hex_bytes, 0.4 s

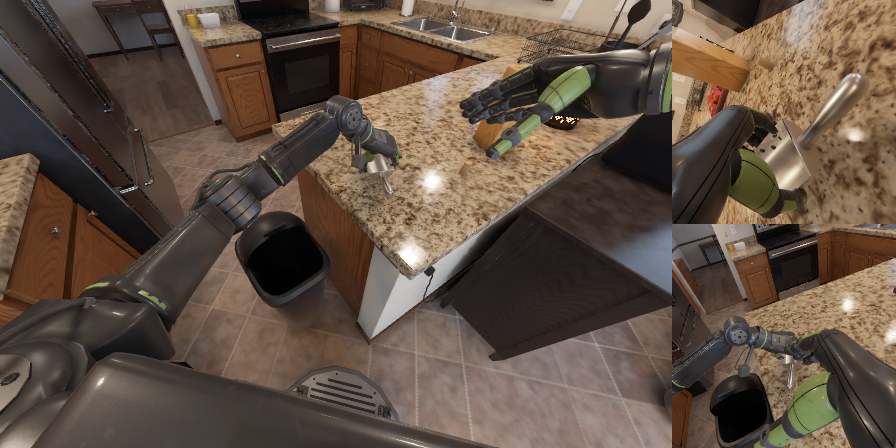R 198 157 304, -74 67 6, 8 -1 100, 96, tips 15 -12 123, 21 106 124, 4 106 125, -13 107 122, -28 104 102. L 120 412 551, 0 94 35, -99 4 -12, 55, tips 15 -12 124, 21 -81 125, 4 -83 125, -13 -87 121, -27 -81 110. Camera 1379, 0 77 64, 100 0 0

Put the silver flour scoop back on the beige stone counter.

8067FF80580080080000080080080080080080080080080080080080080080080085A7DF9457F67ED7E794E800800800800800800800800800800800800800800800
